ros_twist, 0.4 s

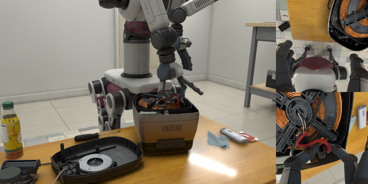R 659 -167 194, 7 20 -98, 32 92 21, 14, tips 0 -16 144, 23 99 133, 0 17 146, -23 99 133. L 460 -26 273, 0 0 -100, 0 -100 0, 126, tips 0 76 145, 23 -74 147, 0 -74 147, -23 -74 147. Camera 1438 -738 477, -85 45 -26, 47 88 1

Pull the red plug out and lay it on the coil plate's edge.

right_twist: {linear: {x: 0.001, y: -0.001, z: 0.008}, angular: {x: 0.00, y: 0.00, z: 0.00}}
right_gripper: {position: 0.026}
right_thumb: {thumb_x: 0.000, thumb_y: -0.005, thumb_z: 0.001}
right_index: {index_x: 0.000, index_y: 0.000, index_z: 0.000}
right_middle: {middle_x: 0.000, middle_y: -0.004, middle_z: 0.000}
right_ring: {ring_x: 0.000, ring_y: 0.000, ring_z: 0.000}
left_twist: {linear: {x: 0.000, y: 0.000, z: 0.000}, angular: {x: 0.00, y: 0.00, z: 0.00}}
left_gripper: {position: 0.126}
left_thumb: {thumb_x: 0.000, thumb_y: 0.000, thumb_z: 0.000}
left_index: {index_x: 0.000, index_y: 0.000, index_z: 0.000}
left_middle: {middle_x: 0.000, middle_y: 0.000, middle_z: 0.000}
left_ring: {ring_x: 0.000, ring_y: 0.000, ring_z: 0.000}
